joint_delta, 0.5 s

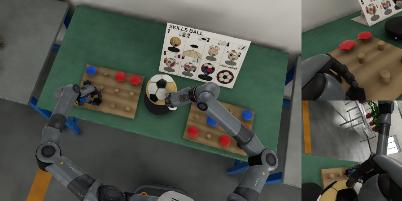R joints 58 44 -44 101 102 -63 -74, 575 30 1006, 38 35 -86, -52 85 12, 17, tips 17 23 123, 26 70 125, 6 44 75, -13 40 66. L joints 53 79 -72 72 137 -48 -32, 581 420 829, -20 -35 -92, -93 36 7, 12, tips 17 -27 123, 25 -65 125, 6 -45 64, -14 -42 56. Torso joints 629. Base. Camera 103 66 2334, 32 4 -95, 13 -99 0

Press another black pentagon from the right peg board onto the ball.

R446590546610511528607505t500496500i500505499m500500500r500500500 L499498500497500500498488t501490498i499507498m500500500r500500500 B500500500
